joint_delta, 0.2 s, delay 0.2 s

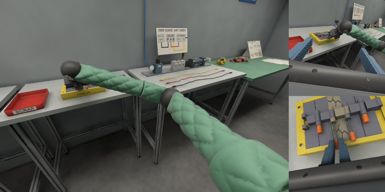R joints 80 13 -69 93 -139 90 61, 889 151 911, 67 10 -73, 15 -99 0, 11. L joints 16 48 36 145 -94 69 10, 511 381 1104, 81 -58 -7, -59 -81 -1, 110. Torso joints 446. Base. Camera 146 -24 1230, 82 -27 -50, -31 -95 1

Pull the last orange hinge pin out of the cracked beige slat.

R509478500489501512507489 L500500500500500500500500 B500500500
